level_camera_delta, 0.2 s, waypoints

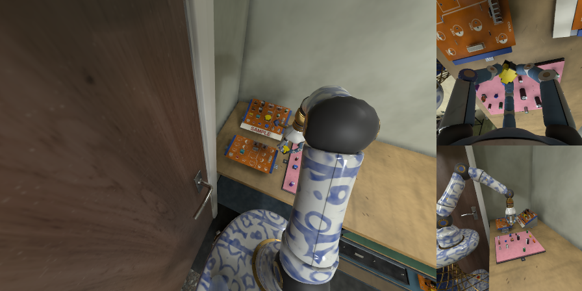R 326 596 418, 0 100 0, 93 0 36, 27, tips 0 -22 146, 18 11 146, -19 11 146. Base. Camera 678, 0 81 59, 100 0 0

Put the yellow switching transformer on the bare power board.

R435500499499457501485t500507498i491495496m508495497 B500500500
